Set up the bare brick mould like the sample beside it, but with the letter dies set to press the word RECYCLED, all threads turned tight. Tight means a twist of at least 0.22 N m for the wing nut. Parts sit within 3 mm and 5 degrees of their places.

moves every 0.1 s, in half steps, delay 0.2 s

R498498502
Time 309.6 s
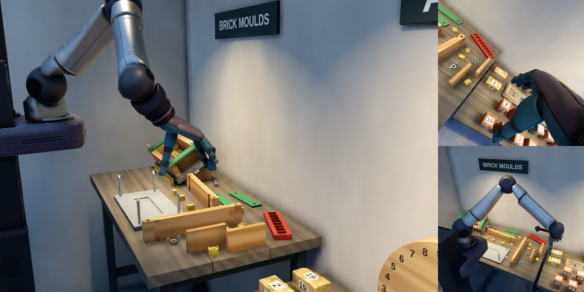C513 R477572493500600500588500547096t515488623i521606624m504606625r487607622l472604602e434474549

hold
R502492502500502496500
R508484501499504492500
R518472502498508486500e482478502
R526460505498512482500e473466505
R534446506499518476500e463456506
R539432509499522472500e455450509
R543418509500526466500e444442511
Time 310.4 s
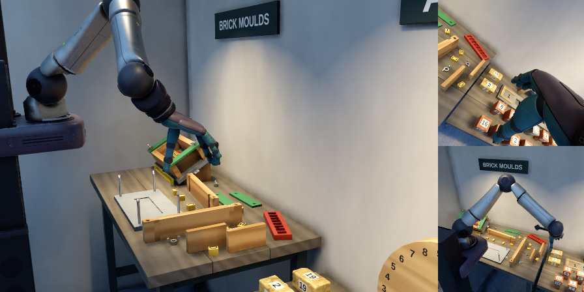C513 R480569493506600499590495543096t515488623i521606624m504606625r487607622l472604602e431471549

R545404511500528464500e434436514
R543390513501532460500e423432517
R538378517503534460500e413430522
R532370522505536460500e402430527
R523362527507538461500e393432532
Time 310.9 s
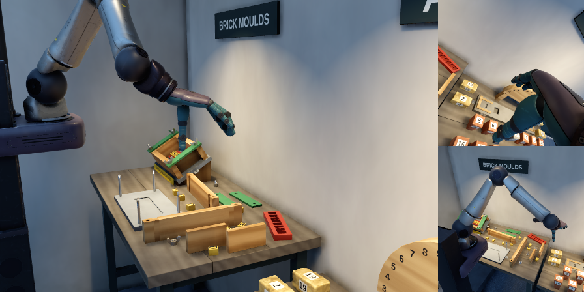C513 R490552495528596496593474527096t515488623i521606624m504606625r487607622l472604602e420460551

R514358532509542461500e385436537
R508356533507546463500e376442542
R502360532504550466500e376452544
R499382526499550478500e390464541
R498416520497548494500e415476534
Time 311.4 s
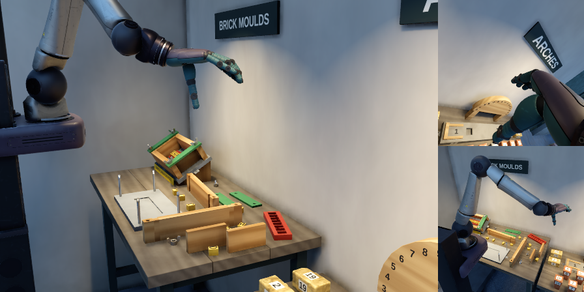C513 R497525499551585489586449500096t515488623i521606624m504606625r487607622l472604602e399446558

R498456520497542510500e445486526
R499490526499534522500e468492516
R499516540504522533500
R497534558507512539500e493498507
R495542576513502544500e499500508
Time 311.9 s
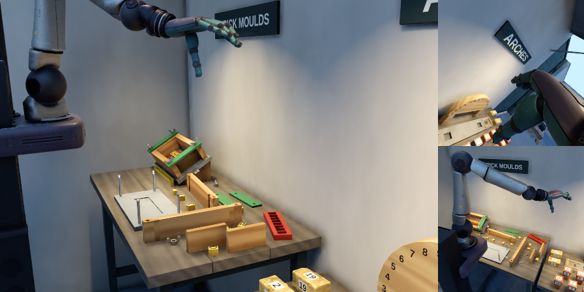C513 R497508503549582471579444475096t515488623i521606624m504606625r487607622l472604602e382441564

R493544594517492544500e503500508
R491542610521482545500e503500504
R490536618521474541500e504500502
R490530620522470537500e504500502
R488522615522468531500e504500502
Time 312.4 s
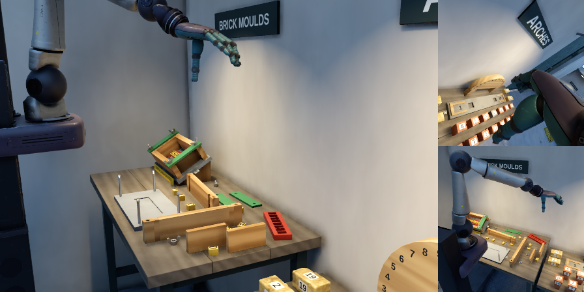C513 R495517518522595477591471470096t515488623i521606624m504606625r487607622l472604602e382441566

R487514607521468525500e502500502
R487508595520472519500
R489504577516476514500
R491500557513482510500
R494500536507488507500
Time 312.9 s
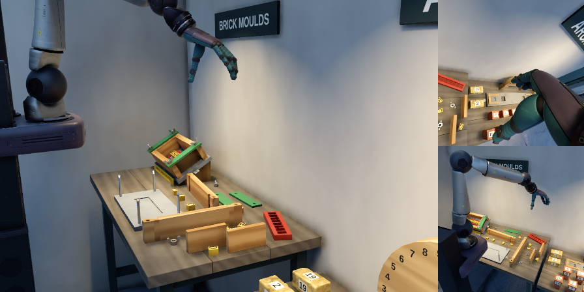C513 R493522542504600494599495488096t515488623i521606624m504606625r487607622l472604602e382441566

hold
hold
hold
R498498500
hold
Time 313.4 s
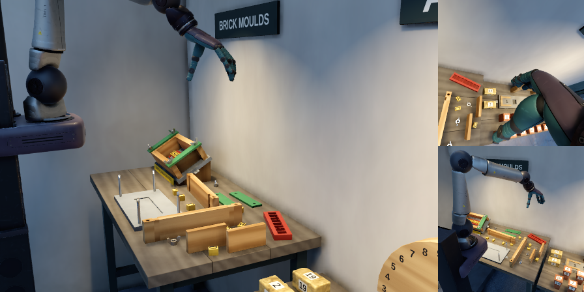C513 R492522550500600500600500496096t515488623i521606624m504606625r487607622l472604602e382441566

hold
hold
hold
R496498498
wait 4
B500495500
B499482500
B498466501
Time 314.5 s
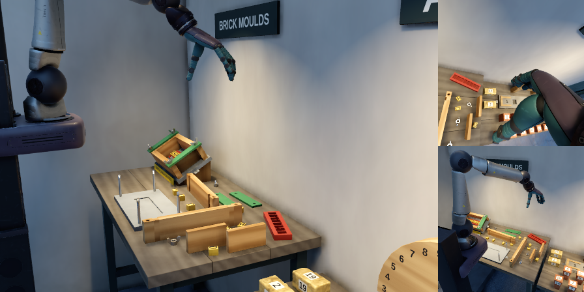C513 R491522550500600500600500496096t515488623i521606624m504606625r487607622l472604602e382441566

B497454501
R501502488502500500500 B497448501
B498451500
R496496503 B498461500
B499477500
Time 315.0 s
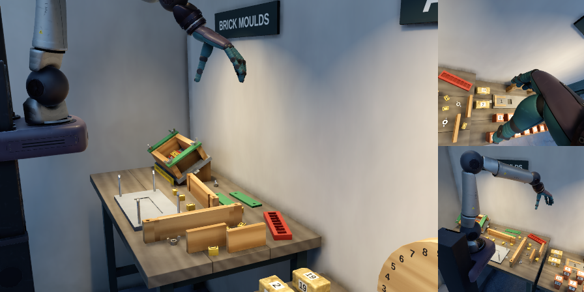C513 R499522533500600500600500496096t515488623i521606624m504606625r487607622l472604602e390441550

hold
hold
hold
hold
hold
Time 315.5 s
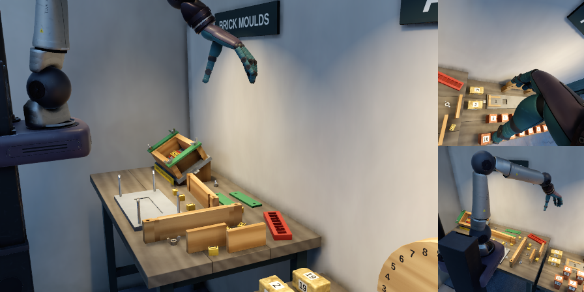C513 R504521523500600500600500496096t515488623i521606624m504606625r487607622l472604602e394441540

hold
hold
hold
hold
R498502500
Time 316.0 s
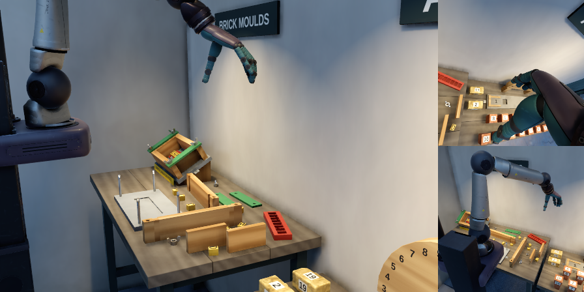C513 R504522523500600500600500496096t515488623i521606624m504606625r487607622l472604602e395441540

R498510500e500510500
R498520500e500520500
R498530500e500534500
R498540498e500544500
R498550498e500552500
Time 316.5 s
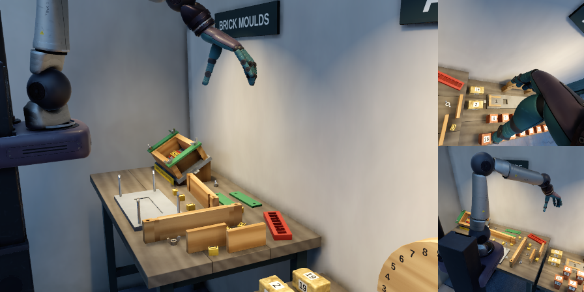C513 R504524523500600500600500496096t515488623i521606624m504606625r487607622l472604602e395442540

R498560498e502556500
R498568500e504558499
R498564500e502558498
R498562500e502558500
R496558500e500558500
